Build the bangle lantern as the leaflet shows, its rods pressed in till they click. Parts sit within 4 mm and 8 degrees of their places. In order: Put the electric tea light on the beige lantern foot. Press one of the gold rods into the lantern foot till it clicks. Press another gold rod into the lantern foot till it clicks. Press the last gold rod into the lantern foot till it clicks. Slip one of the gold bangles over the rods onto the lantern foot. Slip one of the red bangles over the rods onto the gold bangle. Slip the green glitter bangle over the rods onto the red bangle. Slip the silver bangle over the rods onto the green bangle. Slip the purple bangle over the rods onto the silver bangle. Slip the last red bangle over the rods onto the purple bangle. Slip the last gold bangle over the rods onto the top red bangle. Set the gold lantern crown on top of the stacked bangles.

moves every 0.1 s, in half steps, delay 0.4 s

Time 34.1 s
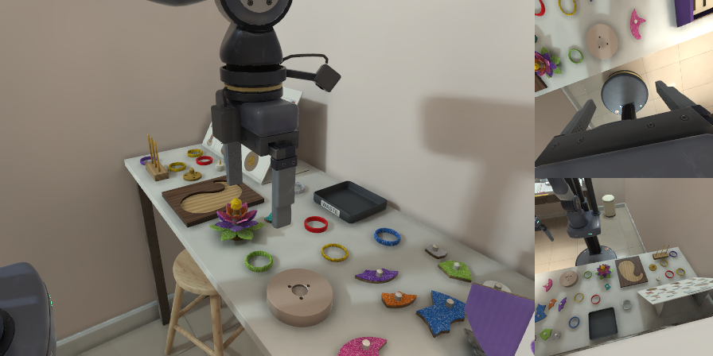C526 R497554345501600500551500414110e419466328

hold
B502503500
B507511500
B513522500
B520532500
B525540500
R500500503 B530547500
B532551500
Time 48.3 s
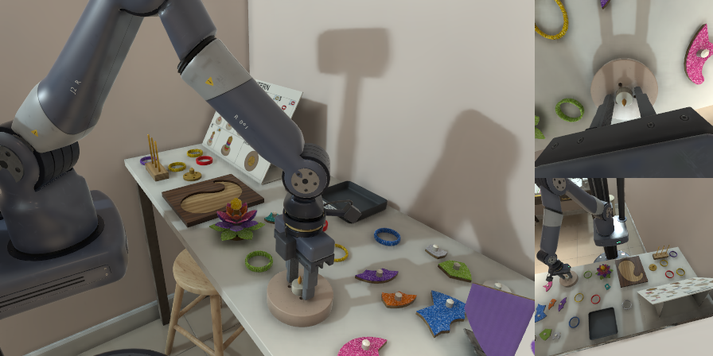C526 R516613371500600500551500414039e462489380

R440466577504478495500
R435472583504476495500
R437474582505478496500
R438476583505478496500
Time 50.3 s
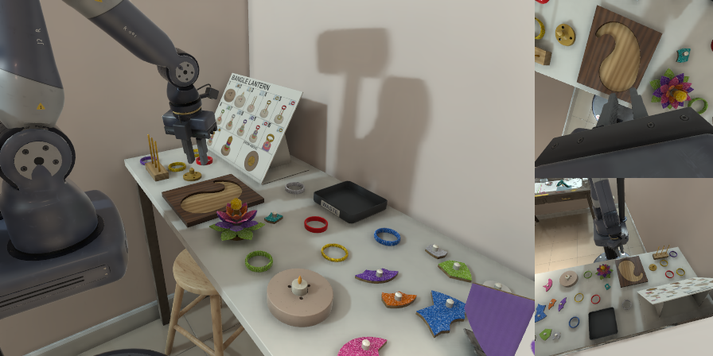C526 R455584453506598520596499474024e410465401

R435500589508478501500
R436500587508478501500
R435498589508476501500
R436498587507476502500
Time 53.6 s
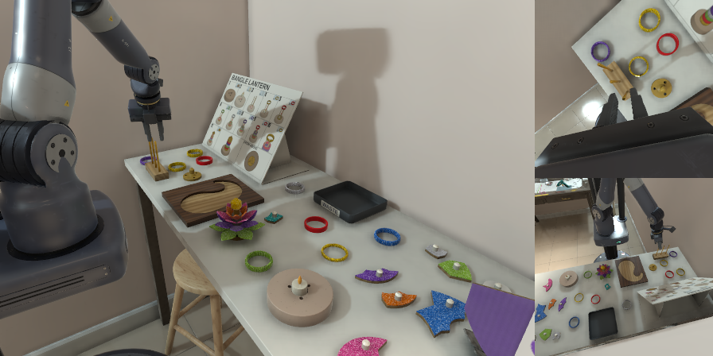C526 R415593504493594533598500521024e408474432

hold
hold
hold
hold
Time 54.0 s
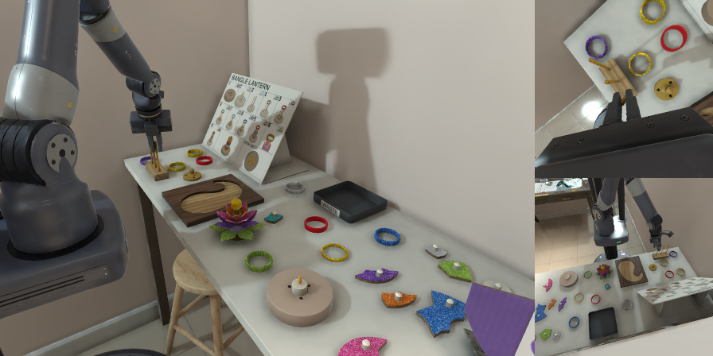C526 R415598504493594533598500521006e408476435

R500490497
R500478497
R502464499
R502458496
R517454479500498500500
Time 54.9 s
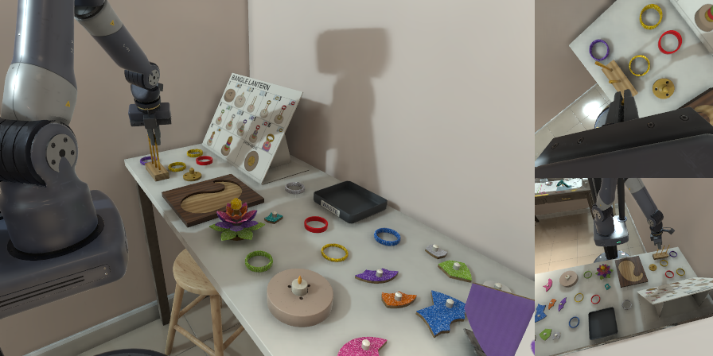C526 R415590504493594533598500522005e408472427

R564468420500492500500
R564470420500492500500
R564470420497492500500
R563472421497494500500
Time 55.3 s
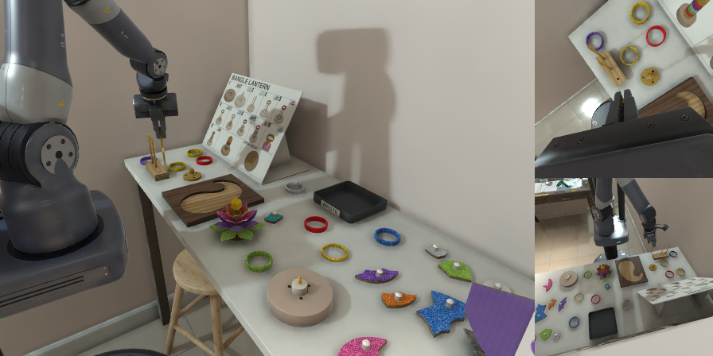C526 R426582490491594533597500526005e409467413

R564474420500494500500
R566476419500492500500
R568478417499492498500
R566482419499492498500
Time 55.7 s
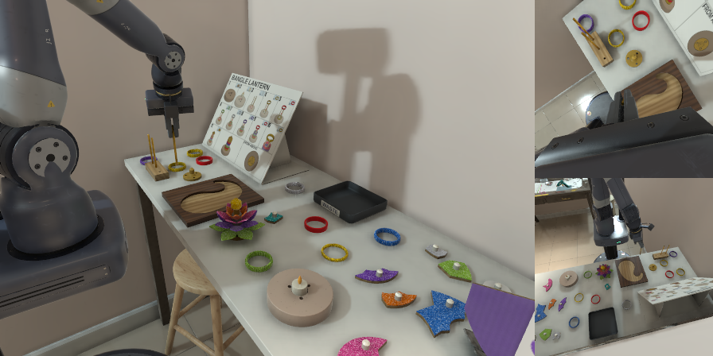C526 R440575473489594533595500531005e408465401

R568486417500492500500
R568490417498492501500
R568494417497492500500
R569496419499492498500
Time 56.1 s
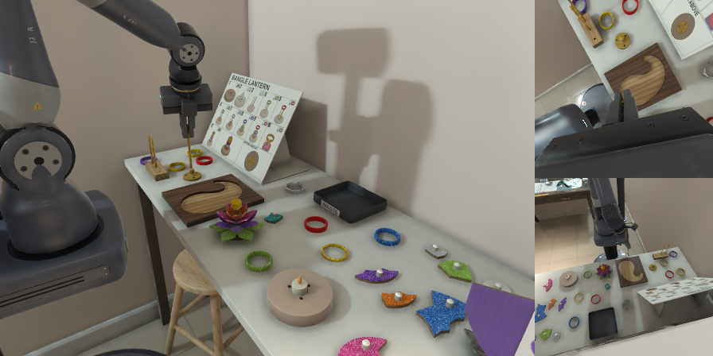C526 R454570455487594532593500537005e408464396

R569500416499492498500
R568506417497492500500
R568508417498494501500
R568512417500494500500
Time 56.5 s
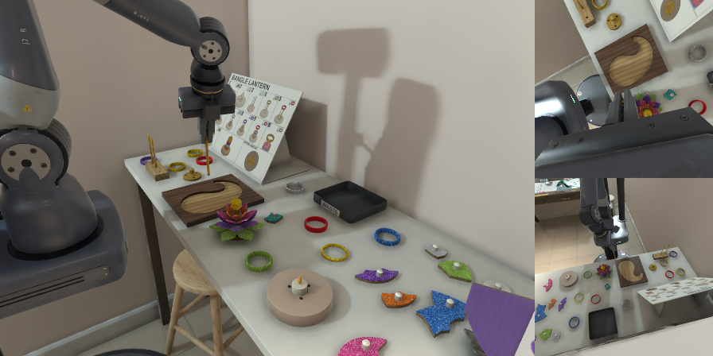C526 R469568437485594531591500542005e413465395

R566518419499492498500
R568522417499492498500
R566522419500492500500
R564524420500492500500
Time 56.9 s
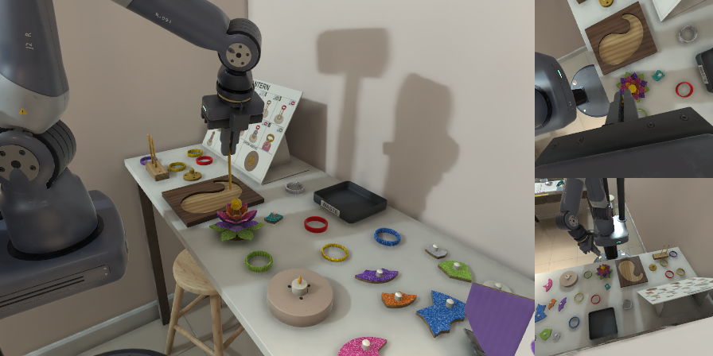C526 R483569419483594531588500547005e425467393

R564524420499492498500
R566524419499494498500
R566526421499494498500
R563528421500492500500
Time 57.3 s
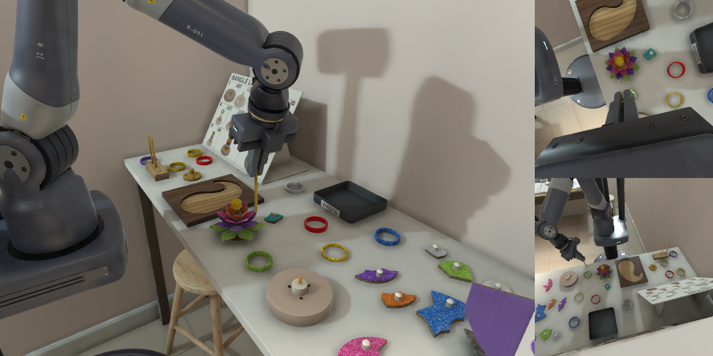C526 R498573401482594530585500552005e440473387

R558532428500492500500
R539542452
R517546477
R504532495
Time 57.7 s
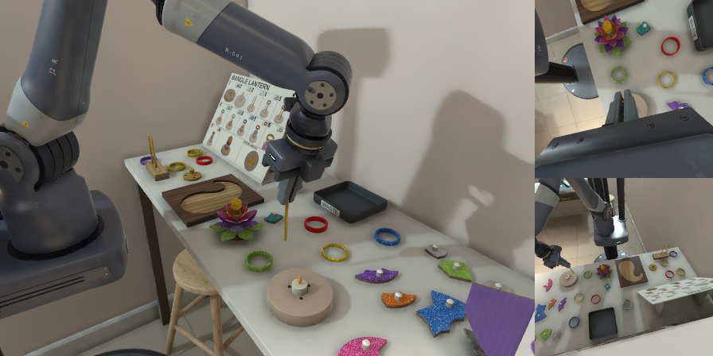C526 R512579383480594528582500557005e454483379

R500514500
R498504501
hold
hold
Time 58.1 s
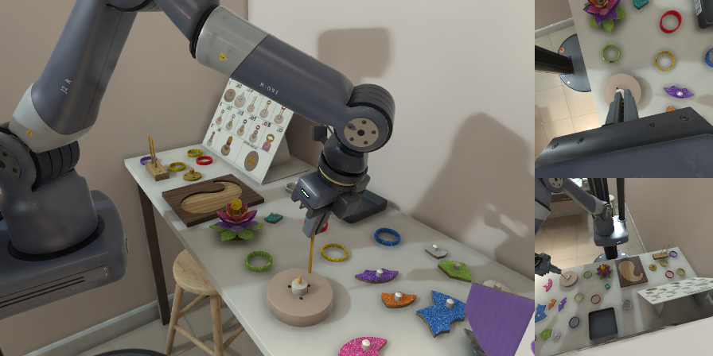C526 R519587374479594528581500559005e461489375

hold
hold
hold
R497498502
hold
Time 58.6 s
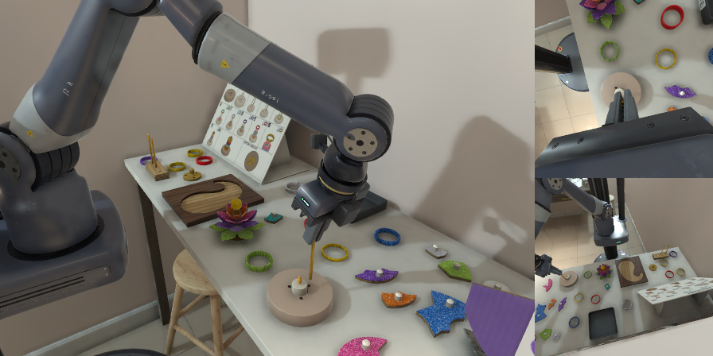C526 R519589374480594528581500559005e461490375

hold
R497500500
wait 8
R498506501
R498514501
R497516500
R497512500
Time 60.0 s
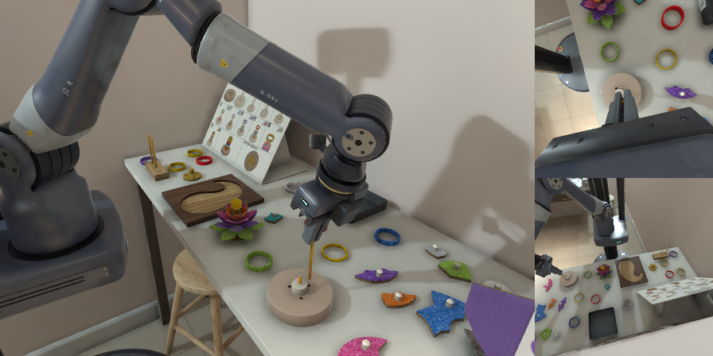C526 R519589375480594528581500559005e461490375

R497508500
R498508501
R498508501
R498508501
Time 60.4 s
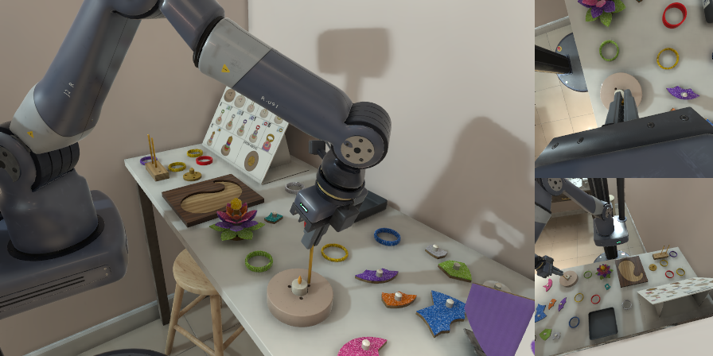C526 R519592375479594528581500559005e462491375

hold
hold
hold
R498508501
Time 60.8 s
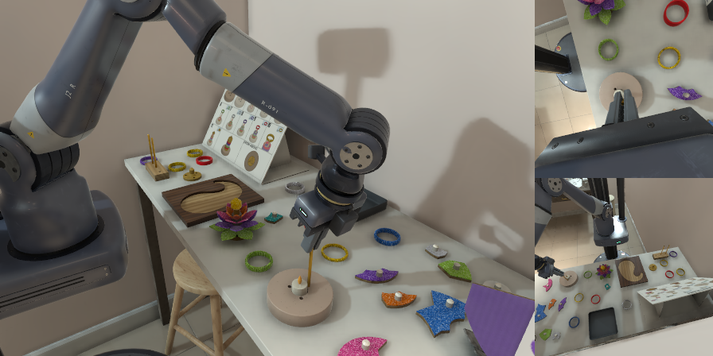C526 R519594375480594528581500559005e463491375

R498516501
R498520501
R497518502
R497520502
hold
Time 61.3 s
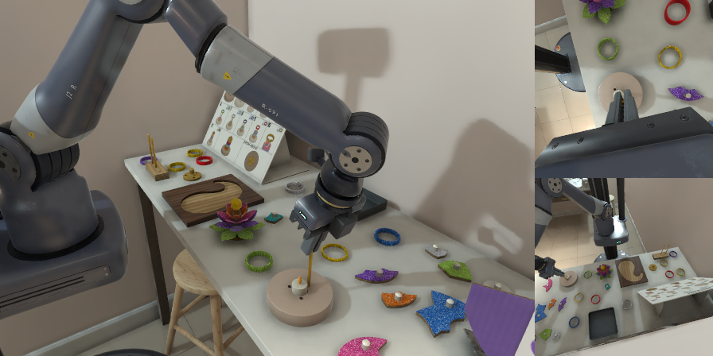C526 R519596375479594528581500559005e464492375

hold
R497512502
R497506502
R498500501
R498494501
hold
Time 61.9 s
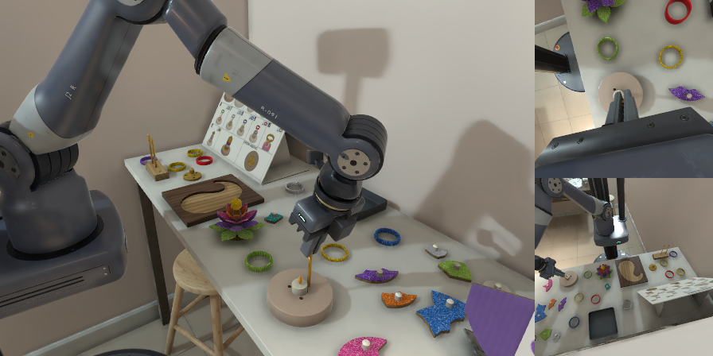C526 R519596375480594528581500559005e464492375

hold
R497494500
R497494500500500500512
hold
hold
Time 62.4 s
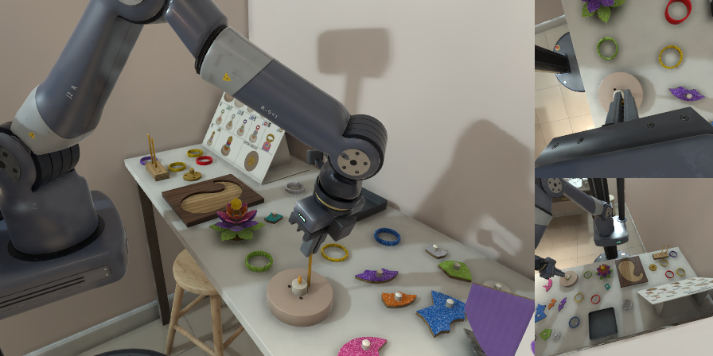C526 R519596375480594527581500559005e463492375

hold
R498488501
R498468501
R490450510500500500507
R475446527500502500500
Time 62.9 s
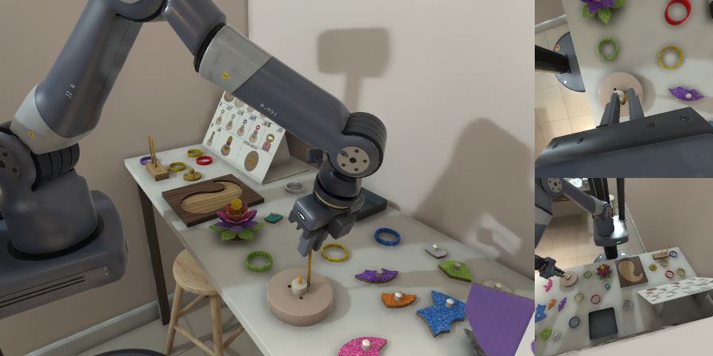C526 R519595375480594527581500559017e463492375

R458456550500504500500
R443478570500506500500
R436494580500508500500
R432500583500508500500
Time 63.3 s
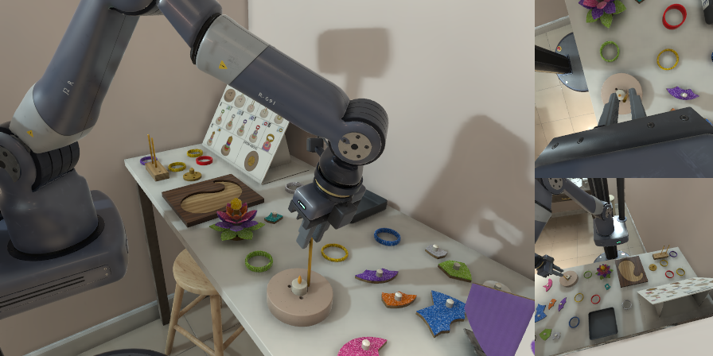C526 R518589376480594527581500559024e460489376

R431498581500506500500
R430498582501506502500
R431498584501508502500
R434498581500508500500
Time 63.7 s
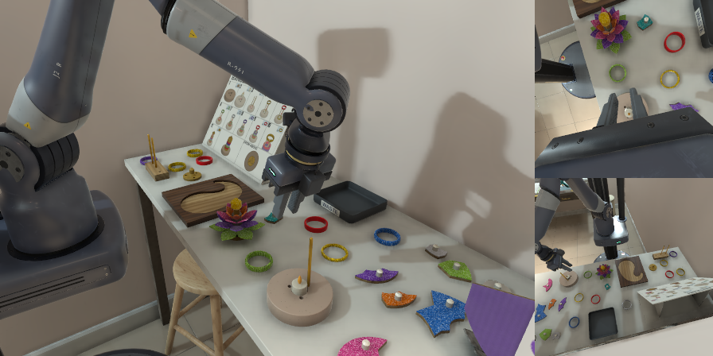C526 R505584392482594528584500555024e447477385

R434498581500508500500
R432498583500508500500
R432498583500506500500
R433498580503506500500
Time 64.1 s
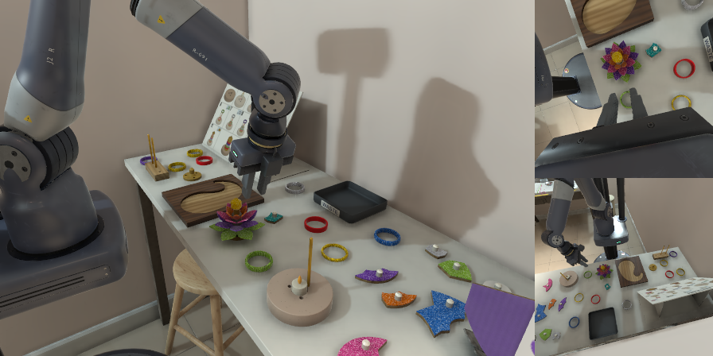C526 R490584411483594529587500550024e436472392

R433500580503508500500
R436498580500508500500
R436498580500506500500
R432498583501506502500
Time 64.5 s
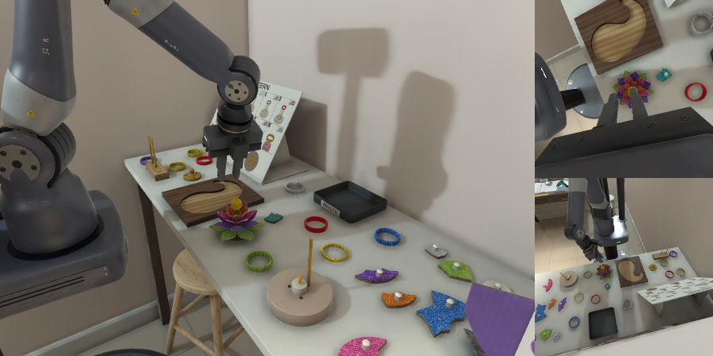C526 R475584429485594530589500545024e426468398

R434498581501508502500
R435498583501508502500
R435498583503506500500
R435498583502506499500
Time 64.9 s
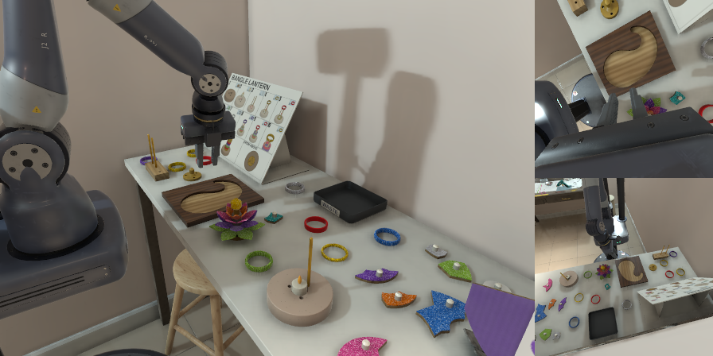C526 R461583447487594531592500540024e418466402

R435498583500508500500
R436498585501508502500
R435498583501506502500
R435498583503506500500
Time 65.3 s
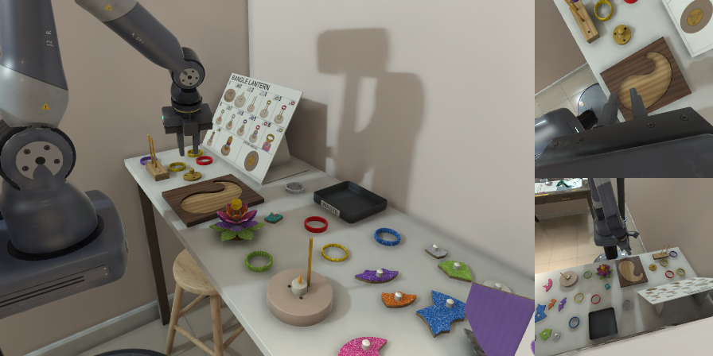C526 R446583465488594532594500535024e413466406

R435498583502506499500
R436498585500508500500
R435498586501508502500
R435498583501506502500
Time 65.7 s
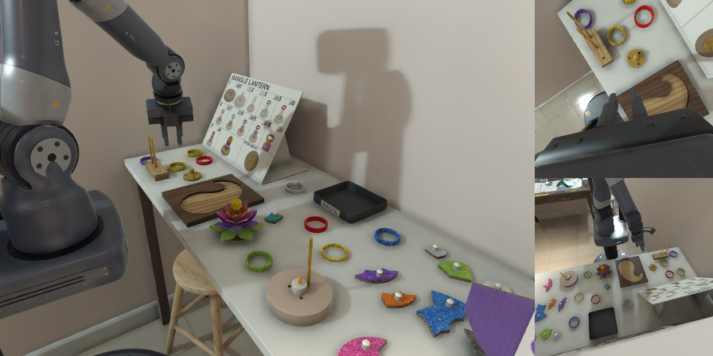C526 R432583484490594532595500530024e410467414

R444500571501506502500
R458504553
R474508532502502499500
R490508513
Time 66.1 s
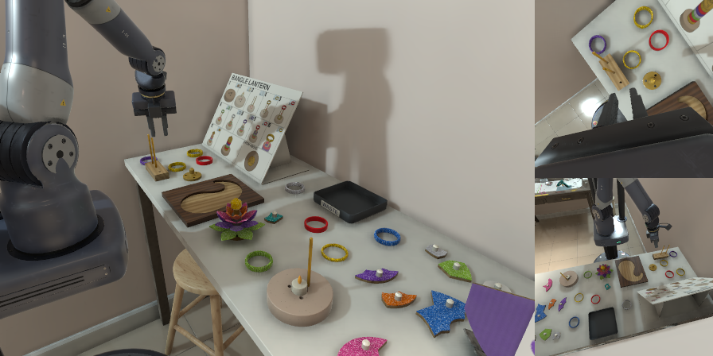C526 R417583502492594533597500524024e407471424

R498504501
hold
hold
R502500499
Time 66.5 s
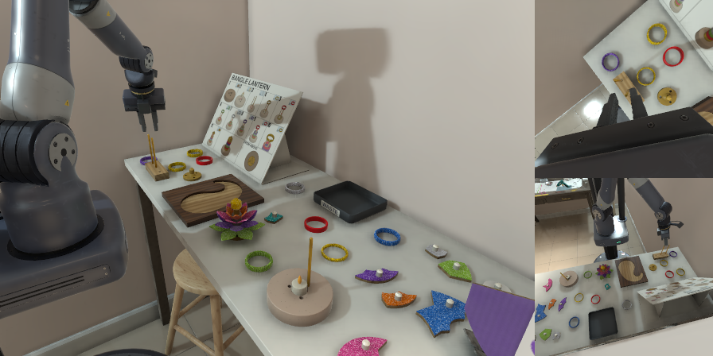C526 R409584512493594533598500522024e405473430

hold
hold
hold
hold
hold
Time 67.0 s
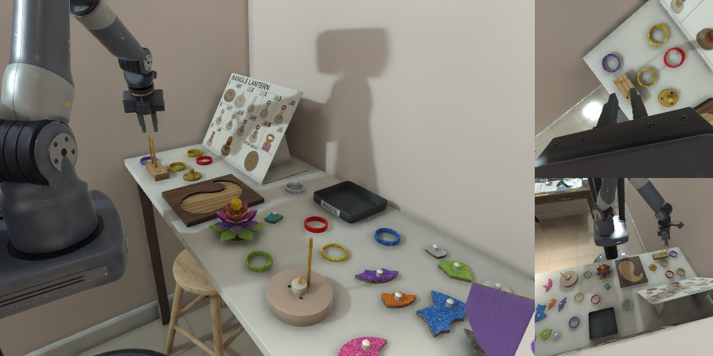C526 R409585513493594533598500522024e405473431

hold
hold
R502498496
hold
R502500496
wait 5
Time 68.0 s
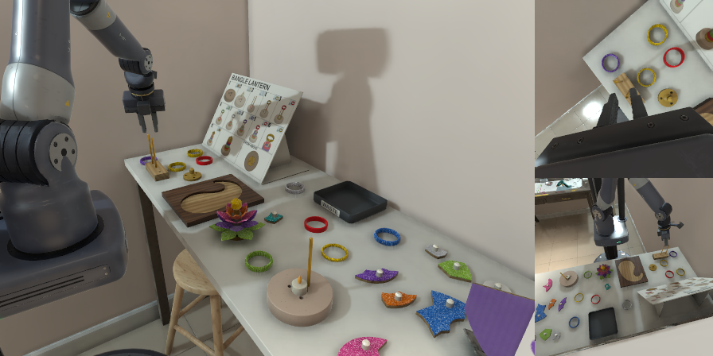C526 R409585512493594533598500522024e405473431

R502526499
R502552499
R502556499
R502544496500500500476
R502528496
R500512497
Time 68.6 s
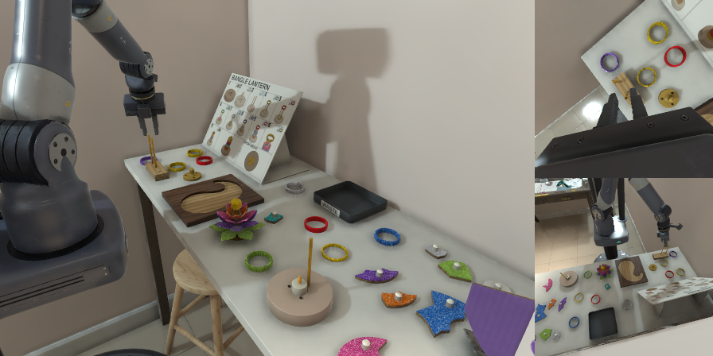C526 R409591513493594533598500522024e405475434

hold
hold
hold
hold
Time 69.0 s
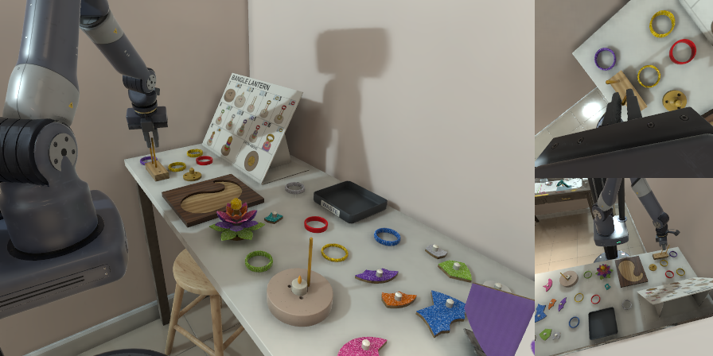C526 R410598512493594533598500522006e406478439

hold
R500490500
R500478500
R500466497
R502458493
R516454478501502502500
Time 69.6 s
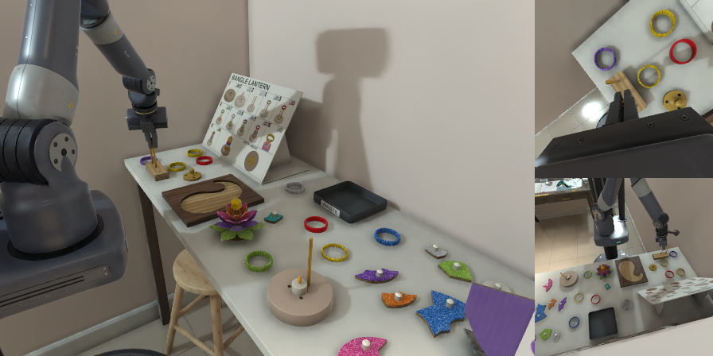C526 R410597512493594533598500522005e406478439

R531458458500504500500
R547462436500506500500
R556468422500506500500
R561470415500506500500
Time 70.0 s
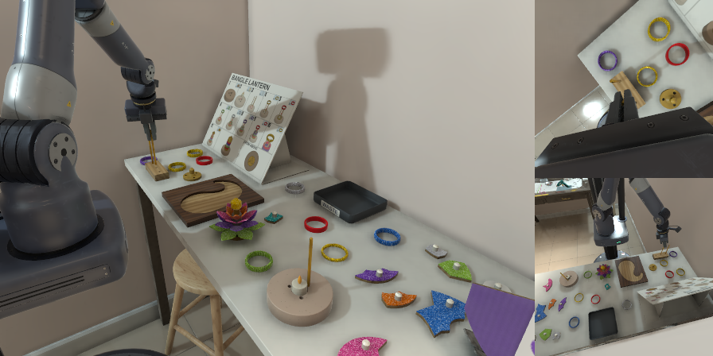C526 R411589511493594533598500521005e406474432

R562470414500508500500
R560470418497508500500
R562470417497508500500
R561472415500506500500
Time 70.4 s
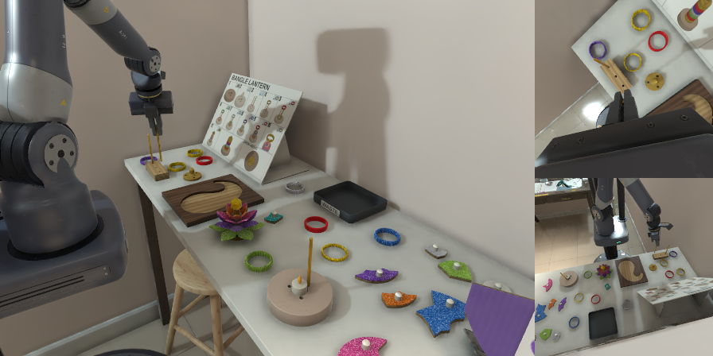C526 R422581495494594534599500517005e407468417

R561472415500506500500
R564474415499508498500
R565478414499508498500
R564482415499506498500
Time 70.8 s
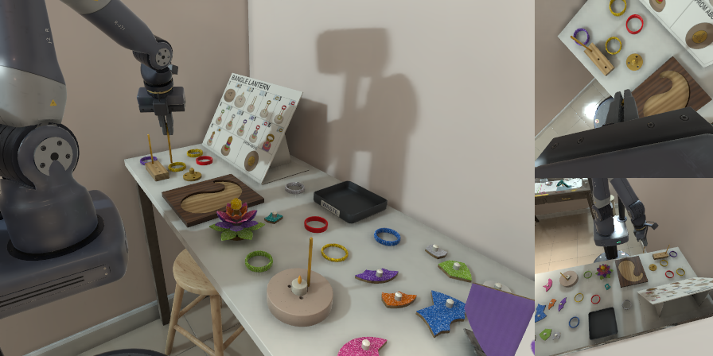C526 R435575477495594534599501512005e406465402

R562484414498508501500
R564486413498508501500
R565490414499508498500
R566494416499508498500
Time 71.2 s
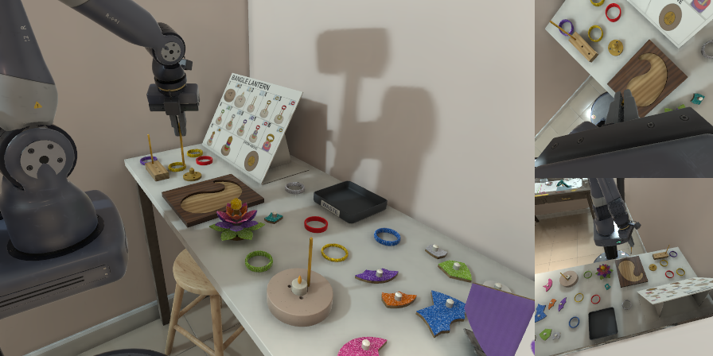C526 R449570458498594535600500506005e402464393

R565496414499506498500
R565500414497506500500
R567504413497508500500
R565508414500508500500
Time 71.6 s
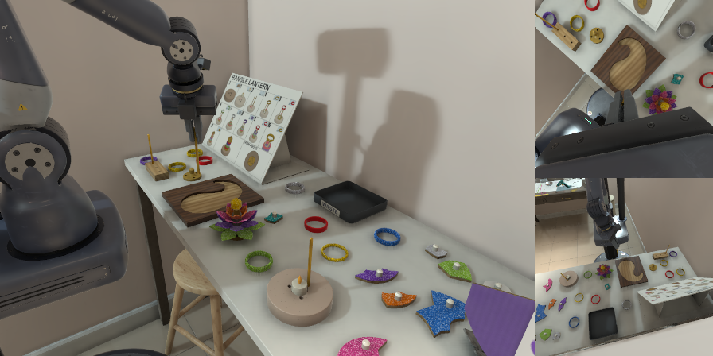C526 R463568440500594535600500500005e401464391

R567510413500508500500
R565514414497508500500
R565518414497506500500
R565522414500506500500
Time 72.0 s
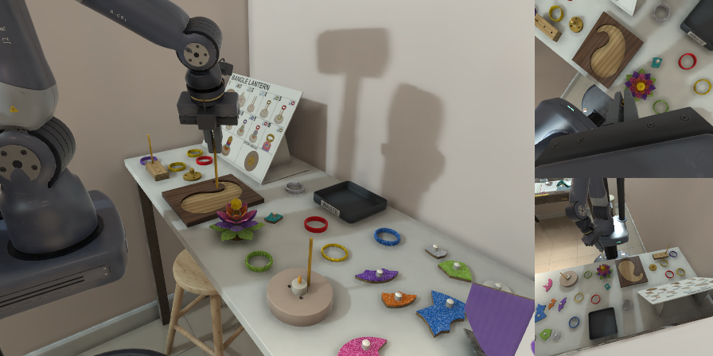C526 R475568423501594534600500496005e405464392

R565524414500508500500
R564522415499508498500
R562522417499508498500
R562524414499508498500
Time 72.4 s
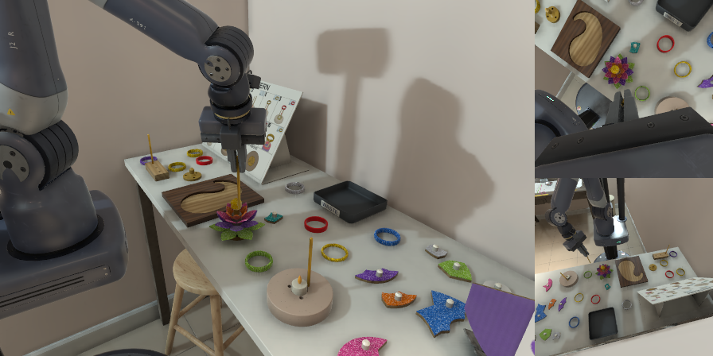C526 R490572402503594535600501490005e421466388

R564524415499506498500
R562526417498506501500
R557532423498506501500
R536542449499506498500
